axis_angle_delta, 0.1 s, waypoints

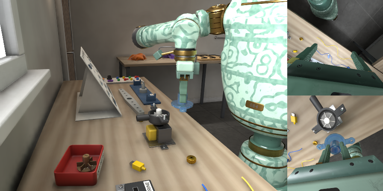R 350 -135 152, -1 0 -100, -68 -73 0, 31. L 319 249 286, -1 0 -100, -1 100 0, 110. Base. Camera 847 327 366, -57 -77 -30, -81 59 0

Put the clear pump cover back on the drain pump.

right position: 2.5 -1.8 1.1; rotation: 0.00 -0.02 1.00 7.5; gripper: 2.1
left position: 0.1 0.0 0.0; rotation: -0.16 -0.54 -0.83 0.6
base: 0.0 0.0 0.0
